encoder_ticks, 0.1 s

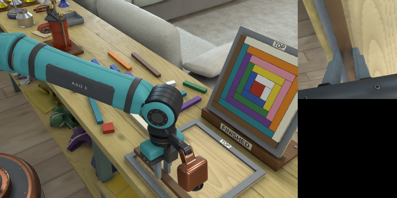R joints 46 20 82 -1 76 37, 617 -577 60, 0 -3 -100, 99 13 0, 21. Base. Camera 329 -1047 719, 37 71 -60, 88 -47 -1
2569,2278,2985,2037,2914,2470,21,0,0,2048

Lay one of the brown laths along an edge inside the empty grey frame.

2572,2278,2989,2034,2904,2468,0,0,0,2048
